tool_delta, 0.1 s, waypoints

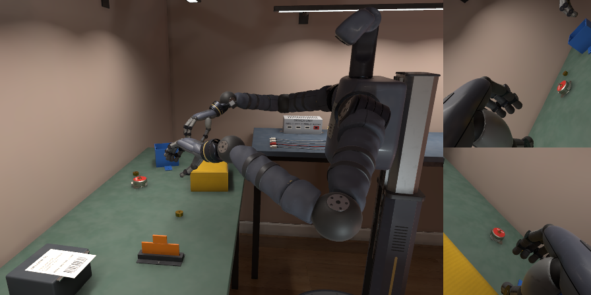R -105 341 1304, -24 94 -25, -88 -32 -35, 46, tips 16 20 124, 21 79 126, 4 81 125, -12 81 122, -27 83 109. L -129 330 926, -60 76 25, 45 58 -67, 44, tips 15 -18 125, 21 -76 126, 4 -77 125, -12 -77 122, -28 -79 110. Base. Camera 501, 0 28 96, 100 0 0

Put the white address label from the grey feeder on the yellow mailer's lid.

R501500500500499501504t499494501i500501500m500499501r500500500l500500500 L428521522511495491497t500498500i500501500m500499500r500501500l500499500 B499500500
